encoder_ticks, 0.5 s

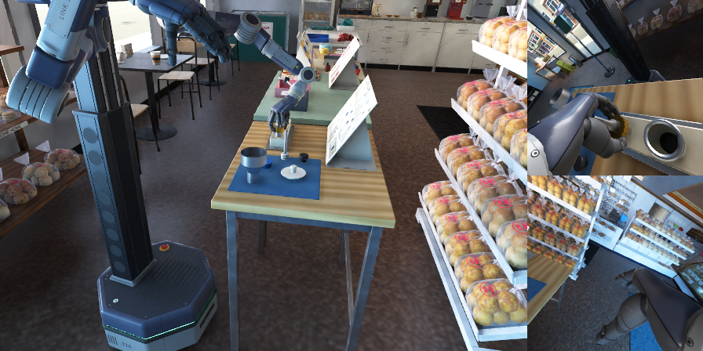R joints 65 77 -33 94 76 -97 12, 492 -359 1322, 17 21 -96, 98 8 19, 96, tips 15 -12 123, 21 106 124, 4 106 125, -13 107 122, -28 104 102. L joints 46 78 -127 40 -44 87 35, 441 375 905, 0 0 -100, 63 78 -1, 39, tips 15 -19 124, 24 -73 125, 6 -74 126, -10 -42 56, -22 -42 51. Torso joints 709. Base. Camera 849 -998 1460, -28 83 -48, 94 34 2
2791,2922,1677,3115,2908,940,2185,96,15,-12,123,21,106,124,4,106,125,-13,107,122,-28,104,102,2577,2936,608,2507,1545,3040,2442,39,15,-19,124,24,-73,125,6,-74,126,-10,-42,56,-22,-42,51,709,0,0,2048

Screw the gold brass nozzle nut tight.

2792,2922,1678,3116,2909,939,2185,96,15,-12,123,21,106,124,4,106,125,-13,107,122,-28,104,102,2755,2953,627,2684,1625,2797,2778,53,15,-14,124,24,-81,125,6,-81,126,-10,-41,62,-21,-40,56,709,0,0,2048
